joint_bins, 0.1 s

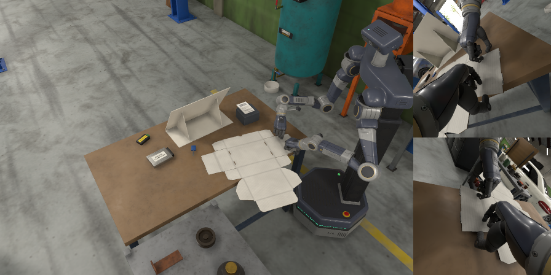R joints -9 22 -7 78 47 -84 -72, 445 32 803, 1 17 -98, 1 98 17, 15, tips 16 25 108, 18 65 107, 6 44 74, -10 40 66, -22 39 60. L joints 93 47 -123 112 44 -38 -10, 389 143 802, 13 -10 -99, -73 66 -16, 18, tips 18 -22 109, 18 -65 108, 6 -43 74, -10 -40 66, -21 -39 60. Torso joints 581. Base. Camera 633 1498 2186, 14 -71 -69, -99 -16 -4

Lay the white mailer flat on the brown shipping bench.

122 116 126 142 120 139 144 1 128 128 128 128 128 128 128 128 128 128 128 128 128 128 128 124 148 123 126 163 142 100 9 128 128 128 128 128 128 128 128 128 128 128 128 128 128 128 128 128 128 128
